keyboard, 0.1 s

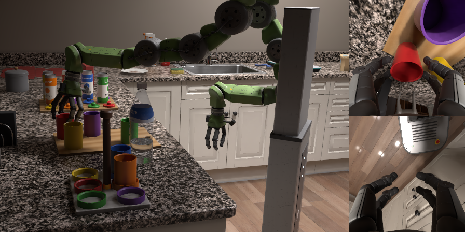R 212 662 1945, 0 100 0, -51 0 -86, 40, tips 18 -28 147, 18 28 146, -18 28 146, -18 -28 146. L -409 473 1657, -15 97 -20, 78 0 -62, 69, tips 19 42 146, 18 -42 146, -18 -43 147, -18 43 147. Base. Camera 1471, 1 26 96, 100 -3 0

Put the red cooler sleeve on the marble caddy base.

L> x19 thumb 0 -5 0 index 0 5 0 middle 0 5 0 ring 0 -5 0
